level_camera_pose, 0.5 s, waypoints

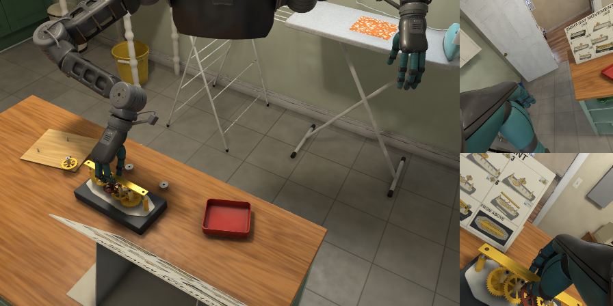R -290 792 747, -1 100 -6, -52 -6 -85, 13, tips 15 31 125, 24 59 126, 6 60 125, -10 43 56. L 452 528 895, 0 100 0, 3 0 100, 96, tips 15 12 123, 21 -106 124, 4 -106 125, -13 -107 122. Base. Camera 906, 2 68 73, 100 -3 0
R427698437499600494448494415013t500500500i500500500m500500500r500500500 L613632474500600500503500600096t500500500i500500500m500500500r500500500 B500500500

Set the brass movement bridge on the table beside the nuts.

R435695449499600494448494415000t501517495i499491497m500493497 B500499500
